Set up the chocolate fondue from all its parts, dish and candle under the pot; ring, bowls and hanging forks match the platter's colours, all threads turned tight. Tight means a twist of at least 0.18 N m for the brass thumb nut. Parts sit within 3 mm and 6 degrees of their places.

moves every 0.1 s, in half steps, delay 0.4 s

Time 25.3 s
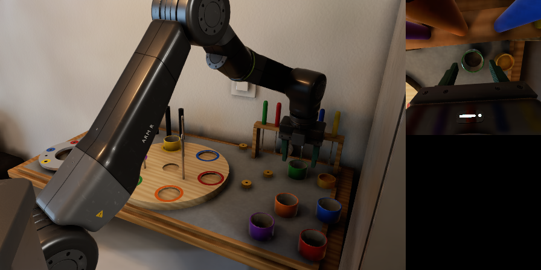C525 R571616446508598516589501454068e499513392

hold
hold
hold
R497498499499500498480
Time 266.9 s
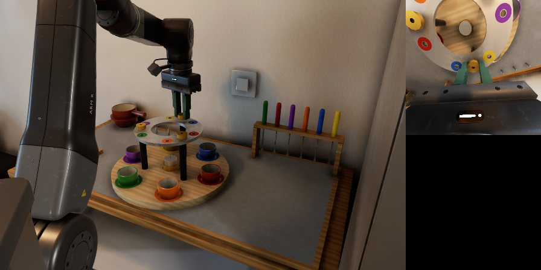C525 R489589467500600500426500567024e456494388

R499498496500610500500
R499498496500610500500
R499498496502610499500
R499498496502610499500
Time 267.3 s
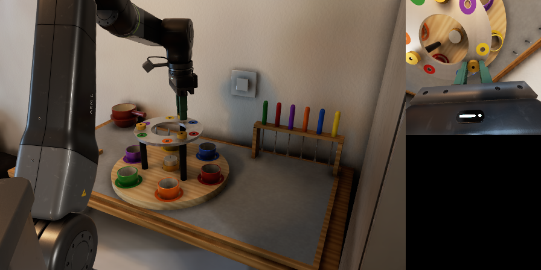C525 R489589467500600500482500598024e456494388

R499498496500610500500
R499498496500610500500
R499498496500610500500
R499498496500610500500
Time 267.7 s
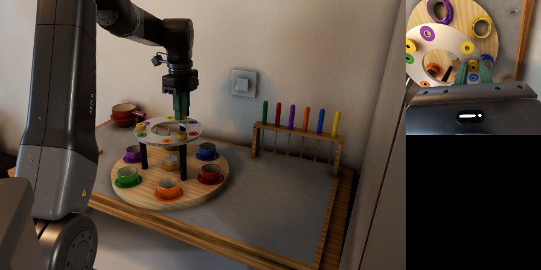C525 R489589467500600500562500579024e456494388

R499498496502610499500
R499498496502610499500
R499498496500610500500
R499498496500610500500
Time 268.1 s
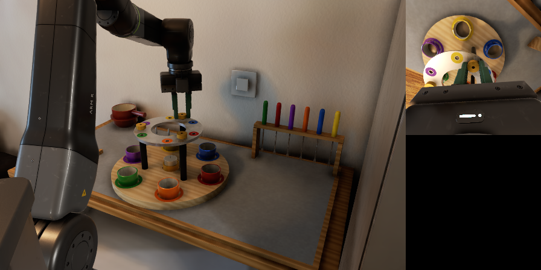C525 R489589467500600500600500495024e456494388

R499498496500610500500
R499498496500610500500
R499498496500610500500
R499498496500610500500
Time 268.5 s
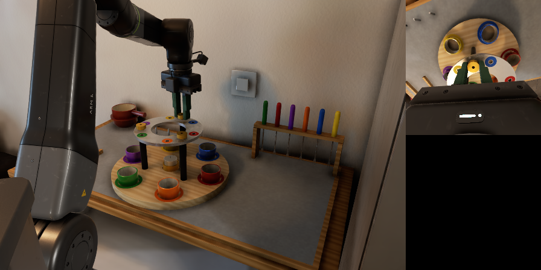C525 R489589467500600500570500429024e456494388

R499498496500610500500
R499498496502610499500
R499498496502610499500
R499498496500610500500
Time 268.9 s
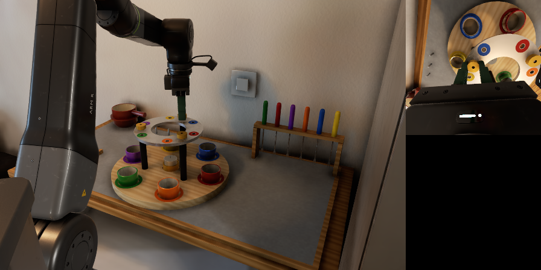C525 R489589467500600500494500400024e456494388

R499498496500610500500
R499498496502602499500
R499498496502564499500
R499498496500522500500
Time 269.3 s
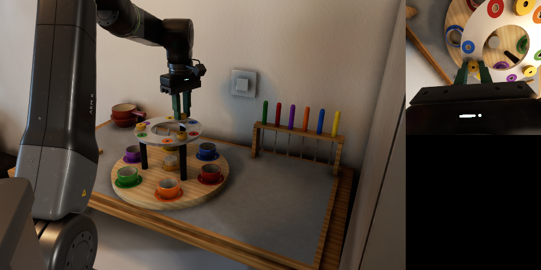C525 R489589467500600500421500439024e456494388

hold
hold
R499498496500500500510
R499498496500500500509
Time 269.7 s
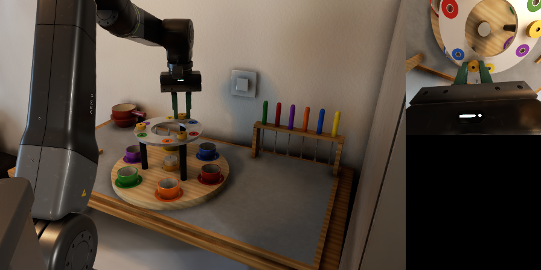C525 R489589467500600500400500494024e456494388

hold
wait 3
R497498499500474500500
R497498499500428500500
R499498498500400500500
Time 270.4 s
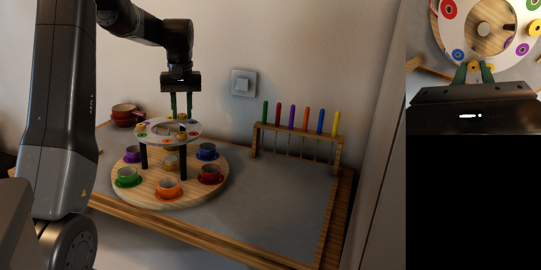C525 R489589467500600500400500495033e456494388

R499498498500392500500
R499498498500390500500
R499498496500390500500
R499500496500390500500
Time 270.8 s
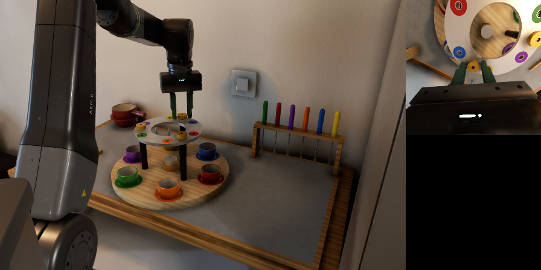C525 R488589467500600500408500460033e456494388

R499498498500390500500
R499498498500390500500
R499498496500390500500
R499498496500390500500
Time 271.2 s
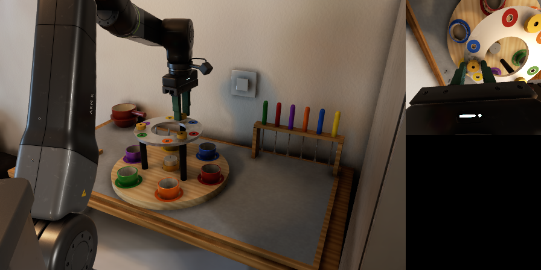C525 R489589467500600500459500409033e456494388

R499498498500390500500
R499498498500392500500
R499498496500392500500
R499498496500390500500
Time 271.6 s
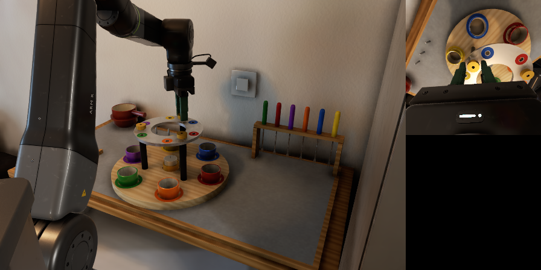C525 R489589467500600500551500414033e456494388

R499498498500390500500
R499498498500390500500
R499498498500390500500
R499498496500390500500
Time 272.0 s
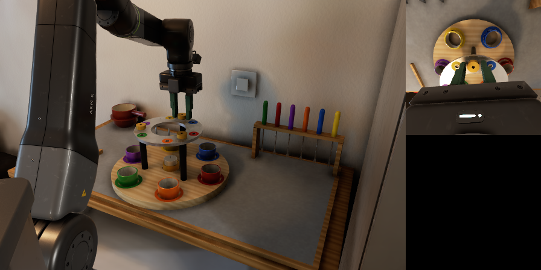C525 R489589467500600500595500470033e456494388

R499498496502390499500
R499498498502390499500
R499498498500390500500
R497500497499390498500
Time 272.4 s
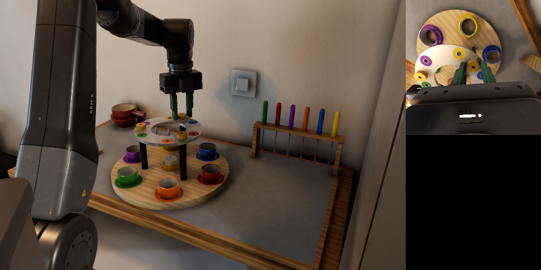C525 R489589467500600500585500552033e456494388

R497498497500390500500
R499498496500392500500
R501498497500392500500
R499498498500416500500
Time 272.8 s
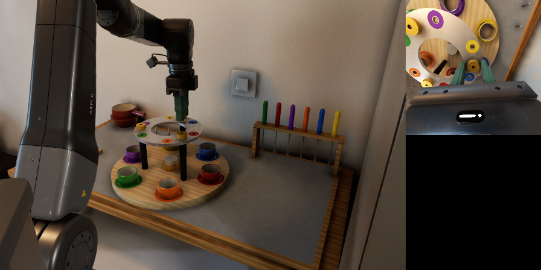C525 R489589467500600500507500600033e456494388

R499498498500460500500
hold
hold
R499498496502500499483
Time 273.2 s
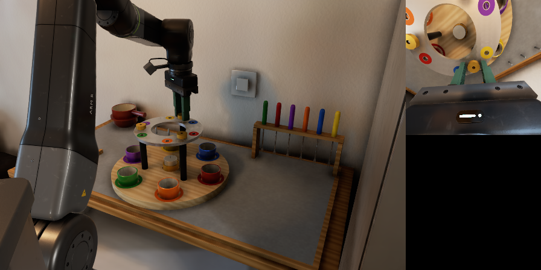C525 R489589467500600500432500574033e456494388

hold
hold
hold
hold
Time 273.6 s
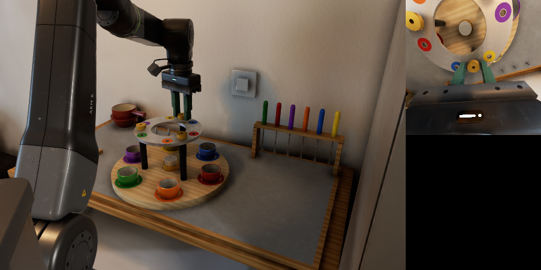C525 R489589467500600500425500567033e456494388

hold
R499498498500508500500
R499498498500548500500
R499500498500588500500
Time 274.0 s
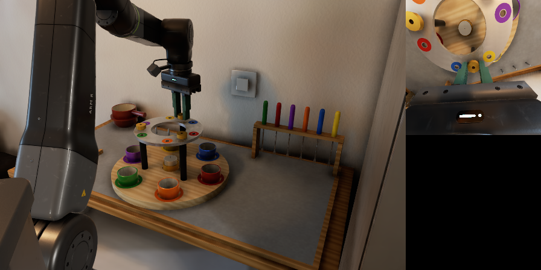C525 R489589467500600501425500566025e456494388

R499500498500606500500
R499498498500610500500
R499498498500610500500
R499500496500610500500
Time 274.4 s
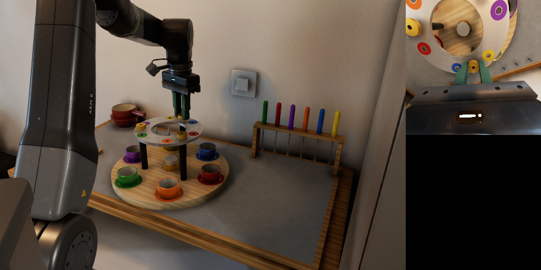C525 R488589467500600500444500583024e456494388

R499500496500610500500
R499500496500610500500
R500500496500610500500
R499498496502610499500
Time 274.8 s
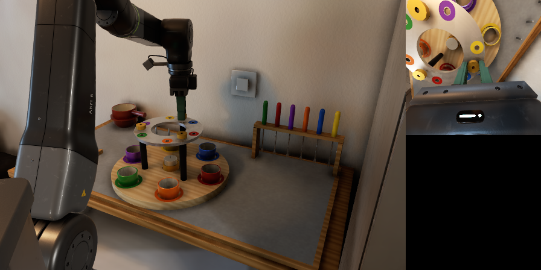C525 R488589467500600500525500597024e456494388

R499498496502610499500
R499500496502610499500
R499500496500610500500
R499500496500610500500
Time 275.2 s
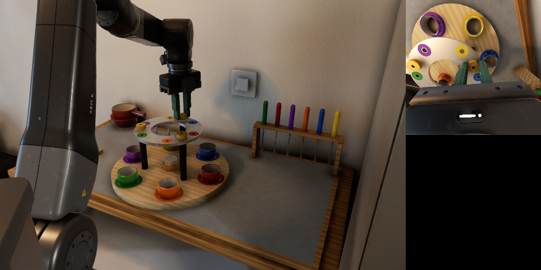C525 R489589467500600500589500546024e456494388

R499500496500610500500
R499498496500610500500
R499498496502610499500
R499500496502610499500
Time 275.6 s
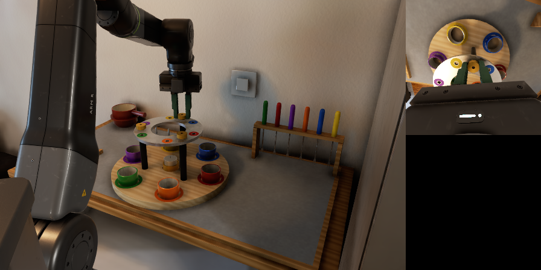C525 R489589467500600500593500464024e456494388

R497500497500610500500
R497500497500610500500
R497500497500608500500
R497498497502608499500
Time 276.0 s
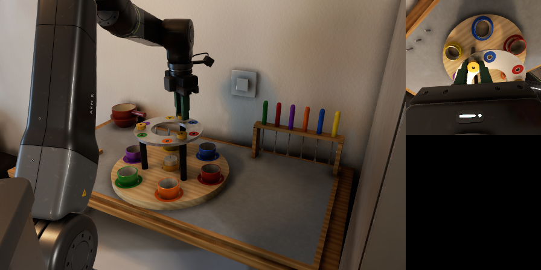C525 R489589467500600500544500410024e456494388

R497498497502610499500
R497500497502610499500
R497500497502610499500
R497500499502602499500
